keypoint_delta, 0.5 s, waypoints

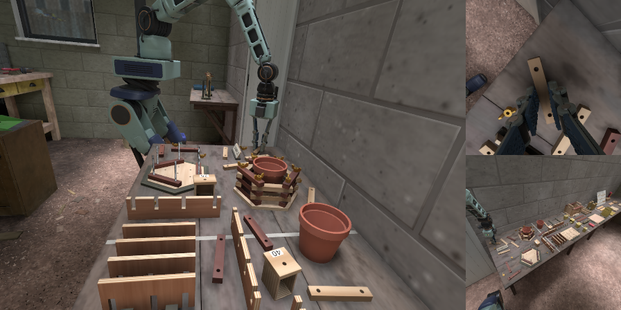R 132 309 865, 1 100 0, 91 -1 -42, 16. Base. Camera 334, 3 38 92, 100 -8 0

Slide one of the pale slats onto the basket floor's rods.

R500491500507499497493499503
